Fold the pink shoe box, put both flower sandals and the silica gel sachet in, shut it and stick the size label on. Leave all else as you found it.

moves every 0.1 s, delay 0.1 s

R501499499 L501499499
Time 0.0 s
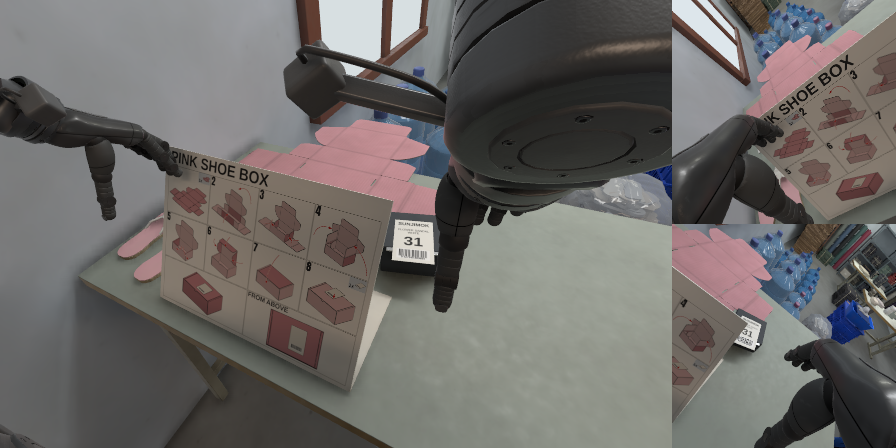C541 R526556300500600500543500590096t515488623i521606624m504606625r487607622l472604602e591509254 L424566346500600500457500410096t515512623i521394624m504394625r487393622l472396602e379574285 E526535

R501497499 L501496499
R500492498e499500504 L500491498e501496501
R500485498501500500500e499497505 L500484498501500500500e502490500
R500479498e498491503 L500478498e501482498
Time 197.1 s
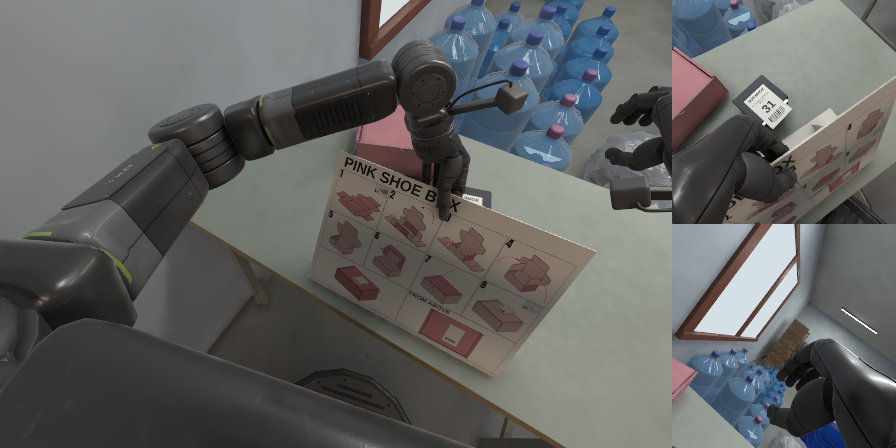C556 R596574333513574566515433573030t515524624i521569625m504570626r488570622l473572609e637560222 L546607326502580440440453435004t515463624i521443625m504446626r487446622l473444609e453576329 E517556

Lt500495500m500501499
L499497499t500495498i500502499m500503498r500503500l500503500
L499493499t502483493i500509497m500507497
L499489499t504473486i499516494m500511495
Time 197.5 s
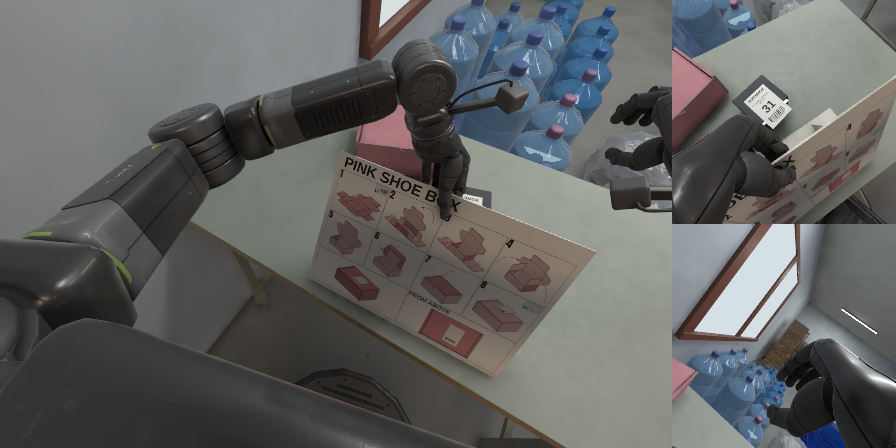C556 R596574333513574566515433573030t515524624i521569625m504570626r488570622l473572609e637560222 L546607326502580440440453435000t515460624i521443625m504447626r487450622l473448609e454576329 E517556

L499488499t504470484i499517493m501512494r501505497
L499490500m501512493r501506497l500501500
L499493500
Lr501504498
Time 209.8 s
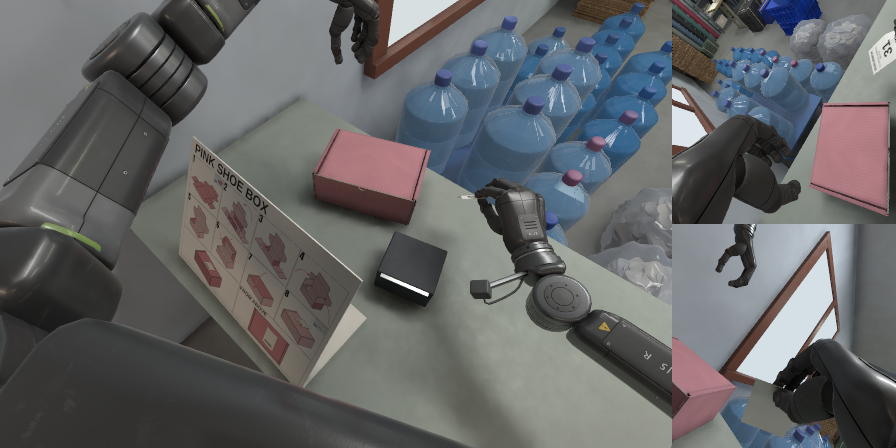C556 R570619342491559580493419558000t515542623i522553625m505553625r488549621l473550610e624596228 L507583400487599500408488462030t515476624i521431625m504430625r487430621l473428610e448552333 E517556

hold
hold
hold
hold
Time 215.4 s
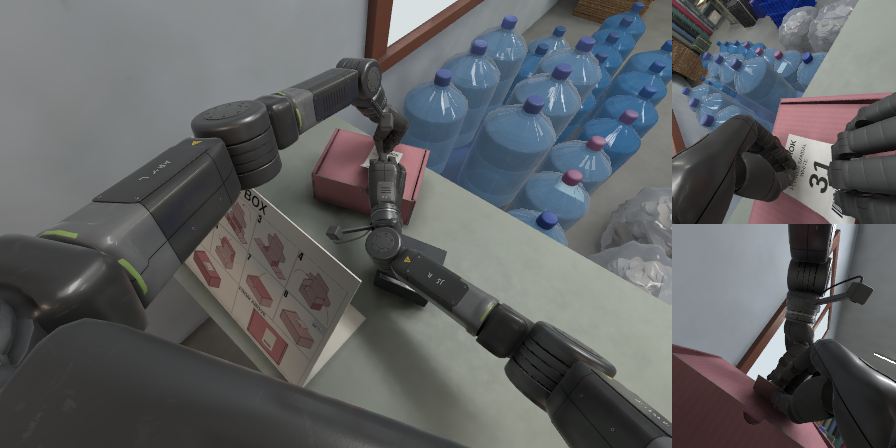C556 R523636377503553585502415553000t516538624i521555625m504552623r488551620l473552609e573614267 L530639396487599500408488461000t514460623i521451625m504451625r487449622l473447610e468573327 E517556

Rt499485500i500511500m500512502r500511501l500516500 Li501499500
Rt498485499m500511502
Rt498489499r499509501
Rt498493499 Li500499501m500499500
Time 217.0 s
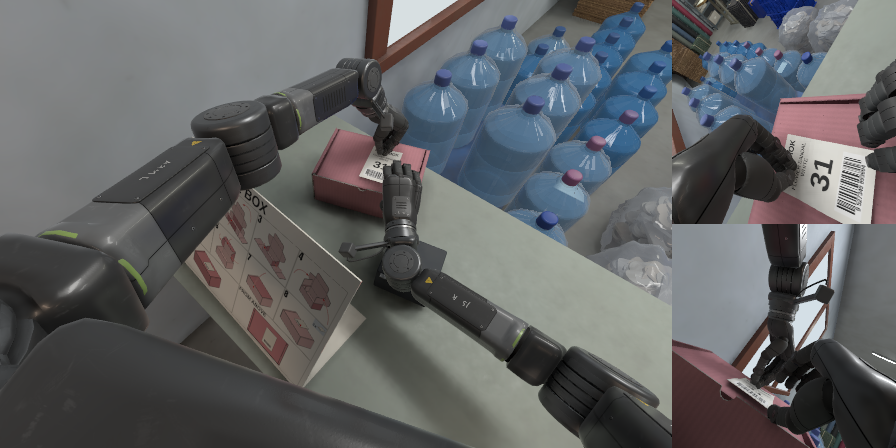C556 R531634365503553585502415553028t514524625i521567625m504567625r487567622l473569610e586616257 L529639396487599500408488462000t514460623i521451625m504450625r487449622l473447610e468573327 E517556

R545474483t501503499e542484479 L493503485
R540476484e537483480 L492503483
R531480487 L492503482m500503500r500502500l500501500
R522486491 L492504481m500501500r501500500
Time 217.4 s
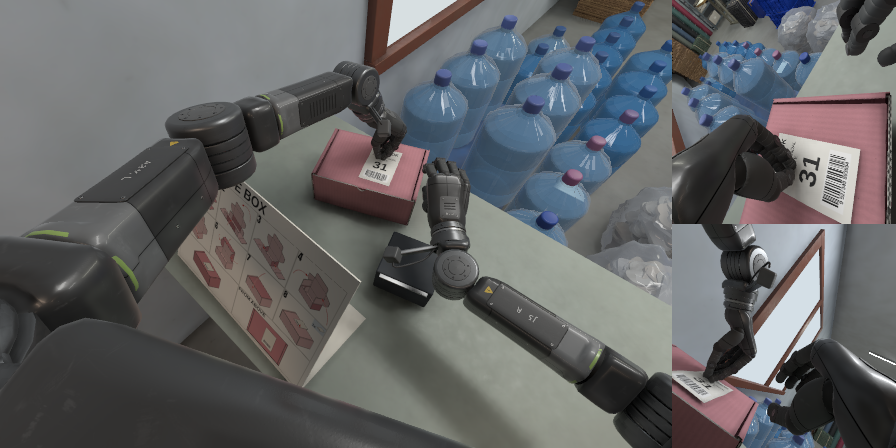C556 R549625358503553585502415553025t515526625i521567625m504567625r487567622l473569610e603610249 L528639391487599501408488461000t514460623i521450625m504450625r487449622l473447610e458575329 E517556

R509494496 L492504482r500499500e479500501
L492503483r500499500
L492503483l500499500
L492503482
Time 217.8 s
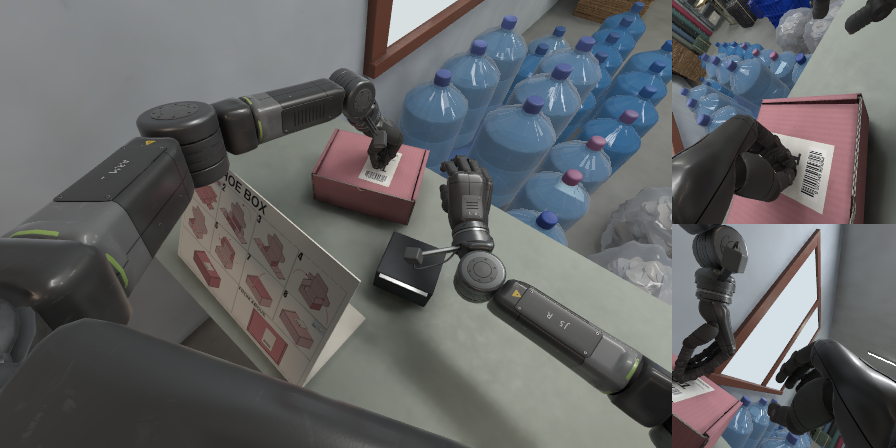C556 R555622356503553585502415553025t515526625i521567625m504567625r487567622l473569610e608607246 L525640384487599501408488461000t514460623i521450625m504451625r487449622l473448610e447575329 E517556

L493503482
L493502484
L494502486
L495503490
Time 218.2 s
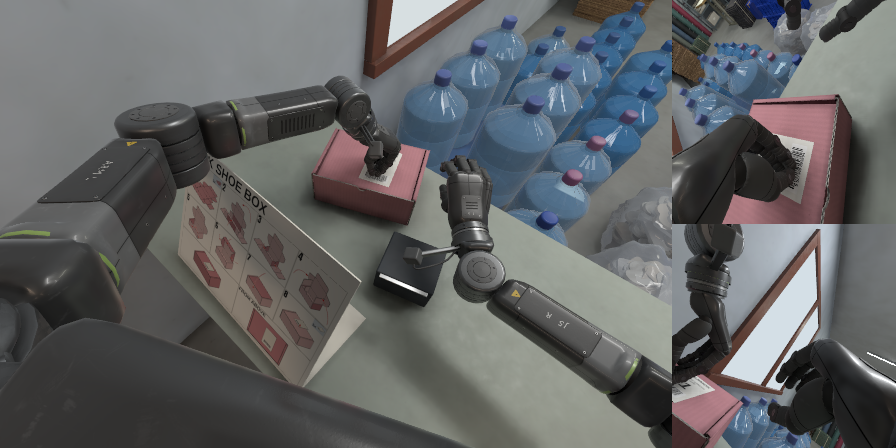C556 R555622356503553585502415553025t515526625i521567625m504567625r487567622l473569610e608607246 L523640378487599500408488461000t514460623i521450625m504451625r487449622l473447610e442575329 E517556

L497504494i500501500
hold
Lt501497500
hold
hold
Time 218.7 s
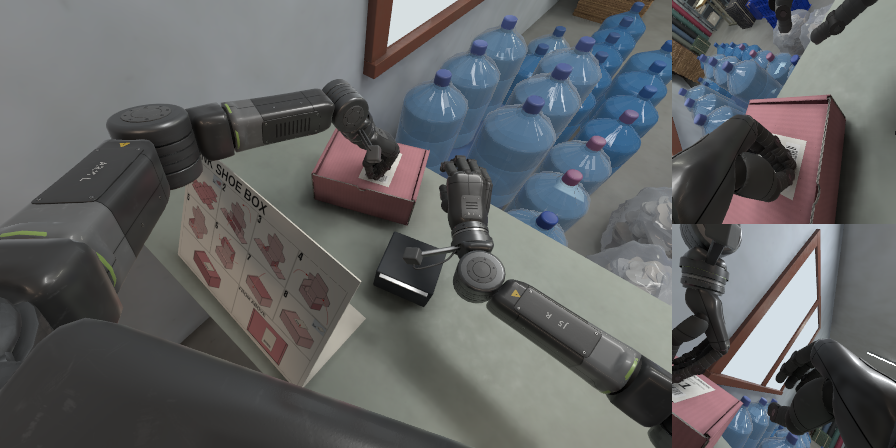C556 R555622356503553585502415553025t515526625i521567625m504567625r487567622l473569610e608607246 L522640376487599500408489461000t514460624i521450625m504451625r487449622l473447610e440575329 E517556

hold
L498492497t501499499i500497501m500497500r500497500l499498500
L498480498t501511501i501486503m500489501r500491501l498489501
L496465501t500523501i502476501m499478502r500480501l499477501
L492458502t500526500i500477500m500478500r500478500l500480500e489478504
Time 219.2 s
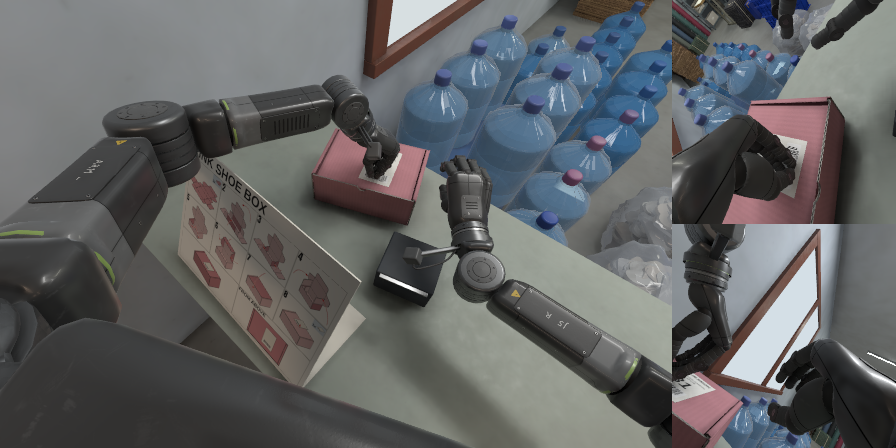C556 R555622356503553585502415553025t515526625i521567625m504567625r487567622l473569610e608607246 L522637376487599500409488462000t514461624i522446626m504447625r487446622l472444610e439574329 E517556

L485456503t500517500l501487499
L480456505i499491499m501489499r500490499l501491499
L477458507i499496499r500494500
L477459508m500496500l500496499
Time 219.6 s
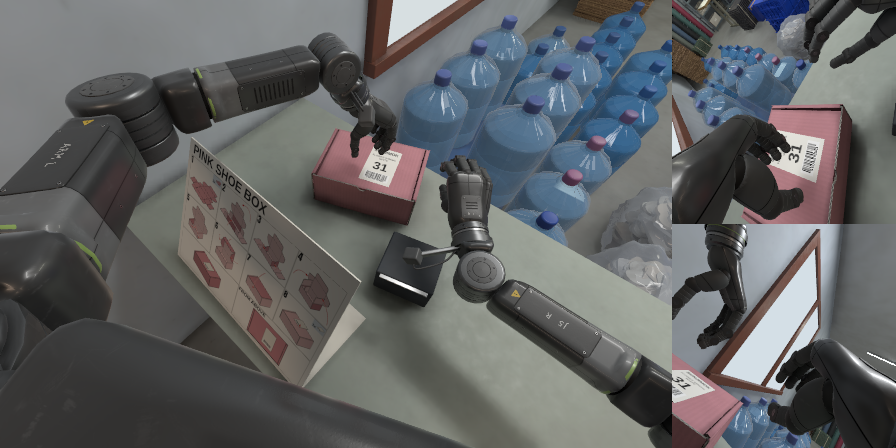C556 R555622356503553585502415553025t515526625i521567625m504567625r487567622l473569610e608607246 L517619377487599500409488461047t514486624i522423626m504425625r487424622l472422610e433565330 E517556

L481465506
L486474504
L492485501
L497494500
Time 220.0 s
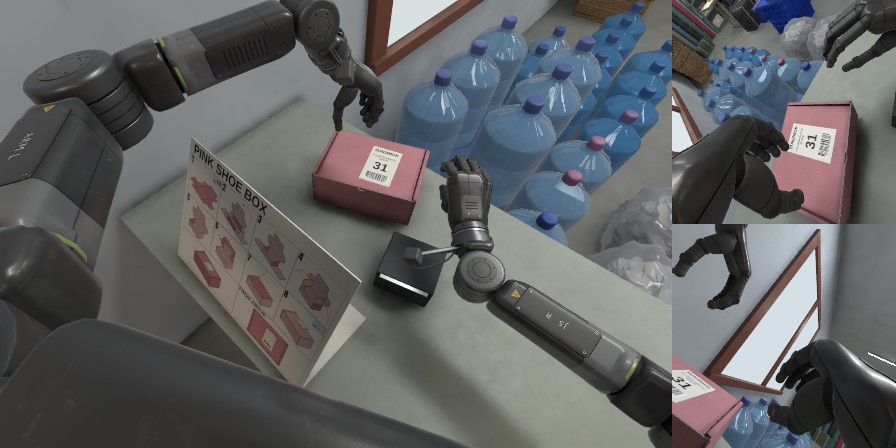C556 R555622356503553585502415553025t515526625i521567625m504567625r487567622l473569610e608607246 L509605380487599500408488462051t514486625i521421625m504421625r487420622l472418609e428559330 E517556

hold
hold
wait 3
L501499499
hold
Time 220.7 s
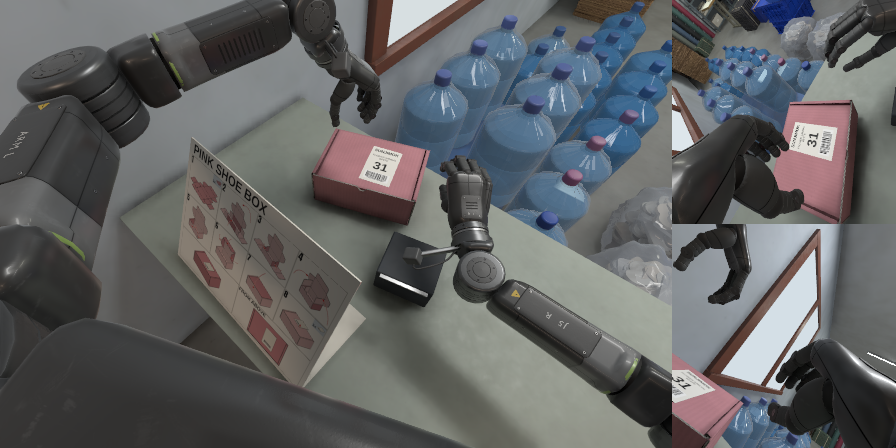C556 R555622356503553585502415553025t515526625i521567625m504567625r487567622l473569610e608607246 L508604381487599500409488462051t515486625i521420625m504421625r487420622l472418609e428559330 E517556

hold
hold
hold
hold
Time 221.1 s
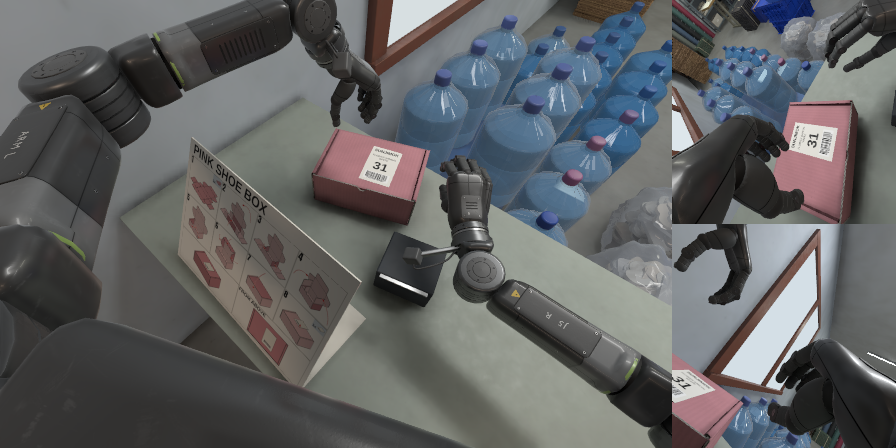C556 R555622356503553585502415553025t515526625i521567625m504567625r487567622l473569610e608607246 L508604381487599500409488462051t515486625i521420625m504421625r487420622l472418609e428559330 E517556

hold
hold
hold
hold
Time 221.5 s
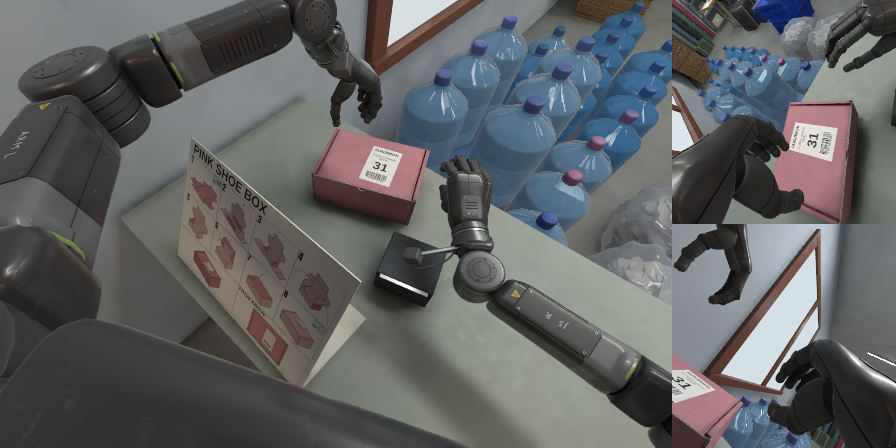C556 R555622356503553585502415553025t515526625i521567625m504567625r487567622l473569610e608607246 L508604381487599500408488462051t515486625i521420625m504421625r487420622l472418609e428559330 E517556

done
